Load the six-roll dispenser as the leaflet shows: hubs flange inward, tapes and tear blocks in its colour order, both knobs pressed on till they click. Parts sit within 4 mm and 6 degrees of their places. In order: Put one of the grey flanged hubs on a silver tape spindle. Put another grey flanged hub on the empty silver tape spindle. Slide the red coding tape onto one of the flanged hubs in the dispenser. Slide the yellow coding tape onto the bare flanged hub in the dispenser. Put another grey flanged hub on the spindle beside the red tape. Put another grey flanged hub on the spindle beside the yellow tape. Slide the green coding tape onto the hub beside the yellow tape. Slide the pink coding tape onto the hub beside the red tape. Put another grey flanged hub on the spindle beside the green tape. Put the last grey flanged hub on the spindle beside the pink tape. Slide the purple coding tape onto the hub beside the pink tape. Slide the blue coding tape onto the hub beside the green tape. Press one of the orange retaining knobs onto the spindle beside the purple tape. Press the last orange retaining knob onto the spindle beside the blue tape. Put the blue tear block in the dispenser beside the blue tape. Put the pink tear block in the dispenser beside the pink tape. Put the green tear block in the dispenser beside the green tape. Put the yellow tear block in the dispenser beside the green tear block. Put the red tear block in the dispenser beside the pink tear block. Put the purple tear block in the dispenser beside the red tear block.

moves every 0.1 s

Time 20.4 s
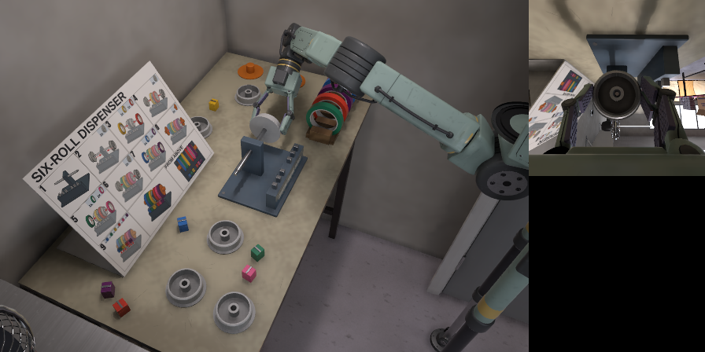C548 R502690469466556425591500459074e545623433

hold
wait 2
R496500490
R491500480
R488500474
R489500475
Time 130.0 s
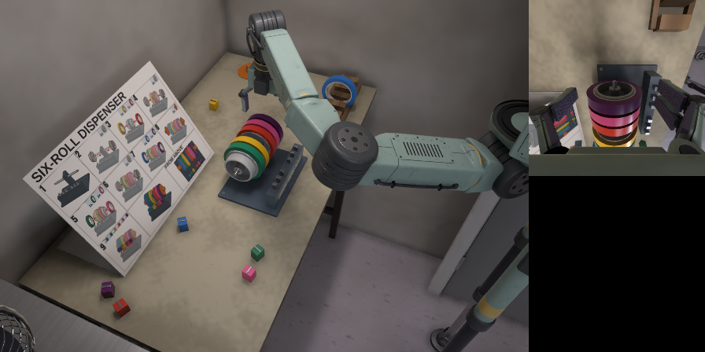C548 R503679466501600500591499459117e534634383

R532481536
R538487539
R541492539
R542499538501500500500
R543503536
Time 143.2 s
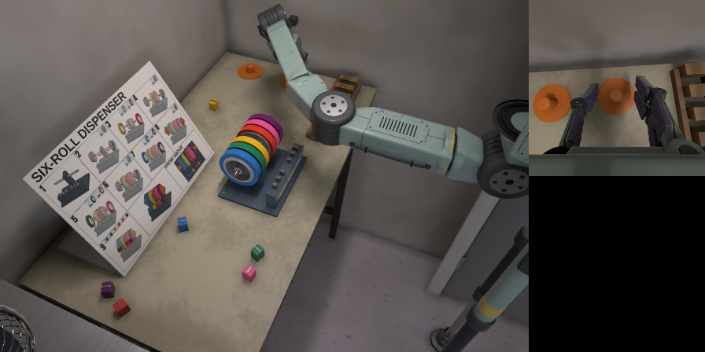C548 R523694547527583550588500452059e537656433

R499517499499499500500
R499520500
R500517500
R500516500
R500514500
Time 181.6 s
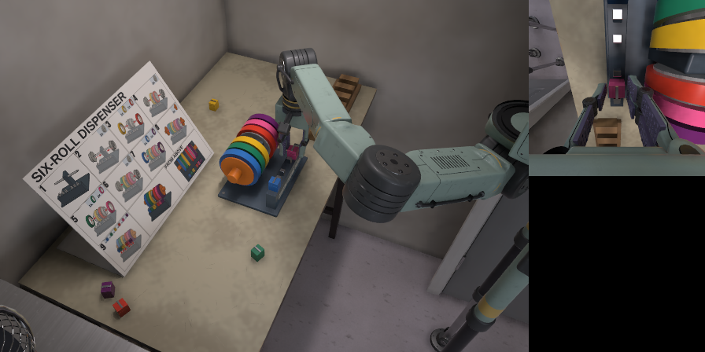C548 R518692446500600501409500541034e544626359

R500478499
R499471498500501500500
R498474495500504500500
R495482490500509500500
R493489484500513500500
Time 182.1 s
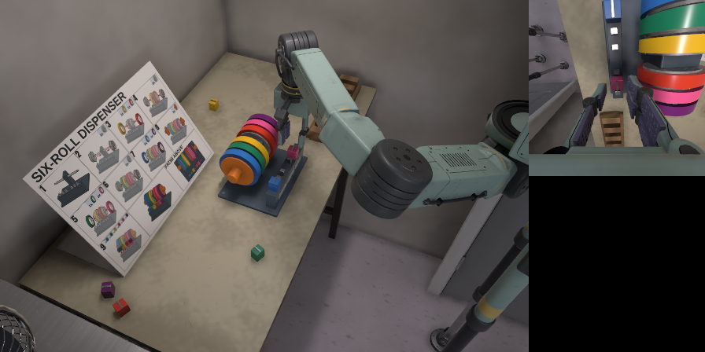C548 R516680443500600501413499549034e547622358

R491491479500516500500
R490492476499518500500e504510485
R490493477499519500500e504509486
R491494478500519500500
R491494478500519500500
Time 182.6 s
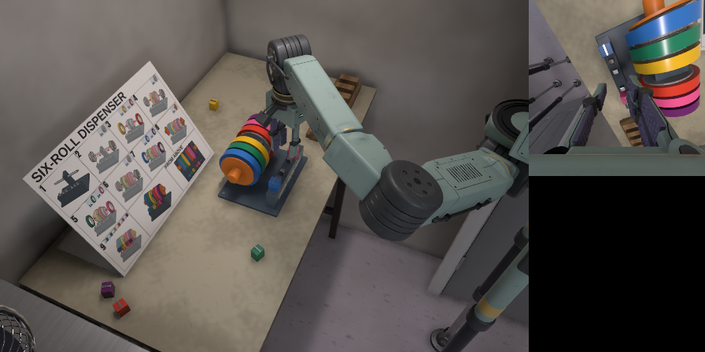C548 R512676432500600501431499572034e550626350

R491495480500519500500
R492497482499518500510
R492498482499519500500
R492498483500519500500
R492500484500519500500
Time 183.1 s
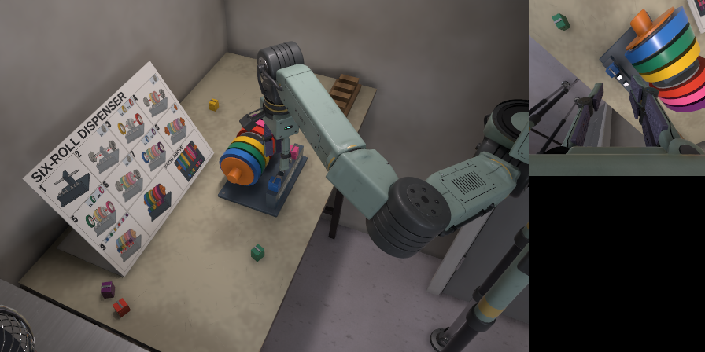C548 R507674422500600501463499593044e552629345

R493501485500519500500
R494501485500519500500
R494501486500518500500
R493501486500518500500e506497494
R493502484500519500500e508495493
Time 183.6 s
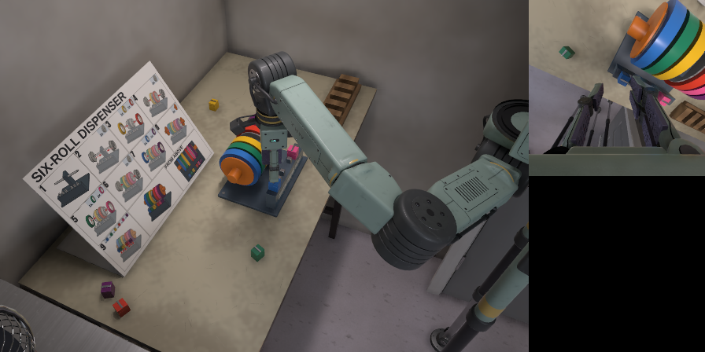C548 R503675414501600501497499600044e554632341

R493504482500519500500e507500492
R493507481500519500500
R492508480500518500500
R492510478500518501500e507507490
R492512476500519501500e510500490
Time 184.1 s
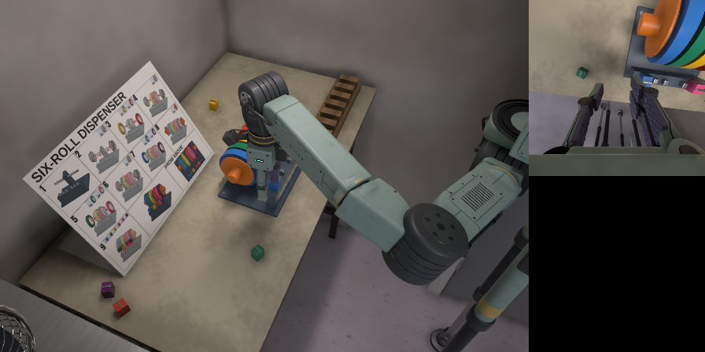C548 R499679403501600501531499595044e557635337

R492513475500519501500e511499490
R491515473500519500500
R491516473500519501500
R491517473499518501500
R492515475499517501500
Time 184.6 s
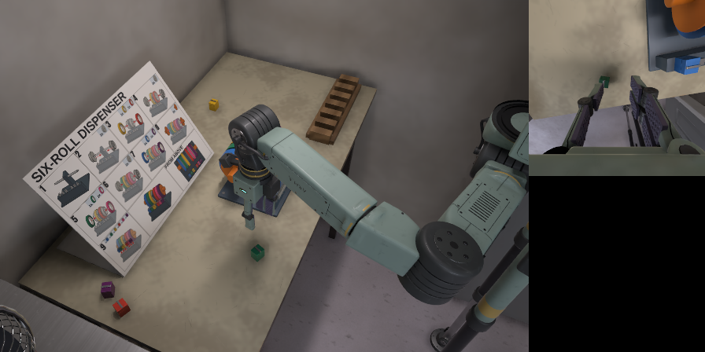C548 R495687389500600500561500579044e562638331

R493514477500515500500
R495515484500511500500
R497520491499506500500
R499518496
R500510499500501501500
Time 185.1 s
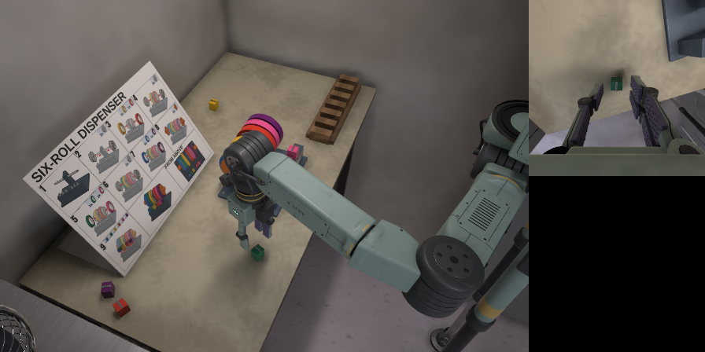C548 R493696383500600500571500570044e564644328

R500502500
hold
hold
R500509500
R500518500
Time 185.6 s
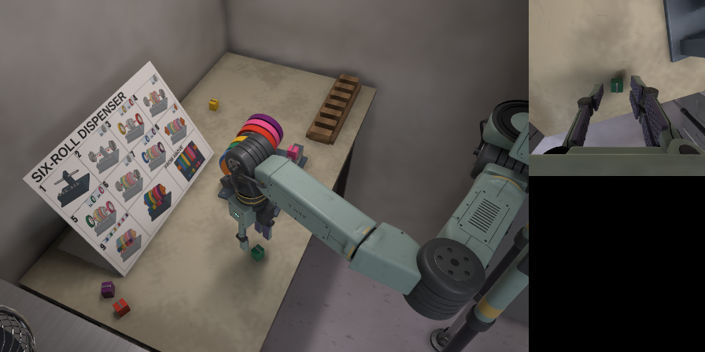C548 R493698383500600500572500570044e564645328

R501521500
R500517500
R500515500
R500514500
R500508500
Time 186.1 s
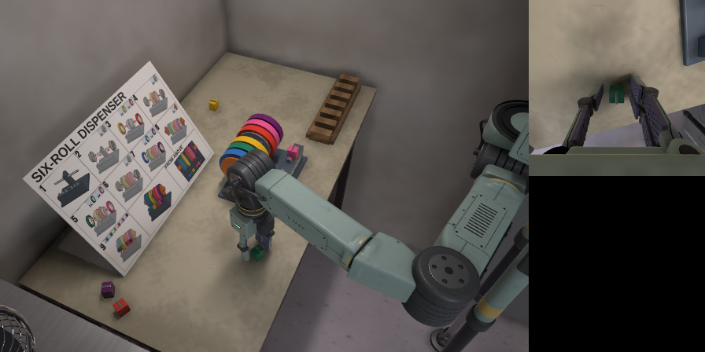C548 R493707383500600500572500570044e564649327

hold
hold
R500500500500500499460
R500500500500500499460
R500500500500500500460
R500500500500500500461
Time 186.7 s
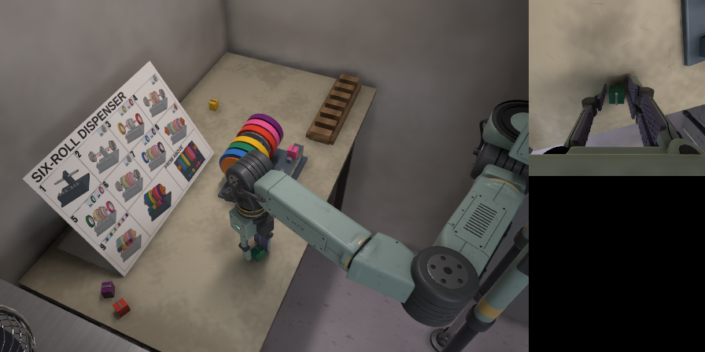C548 R493707383500600500572500570031e564650327

hold
hold
hold
hold
R500498500
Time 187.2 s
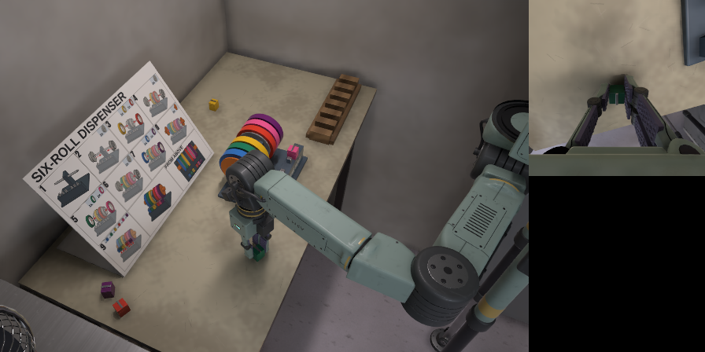C548 R493707383501600500572499570023e564650327

R501486501500501501500
R502472503500503501500
R506461510500508500500
R511458517500514499500
R514456521500518499500
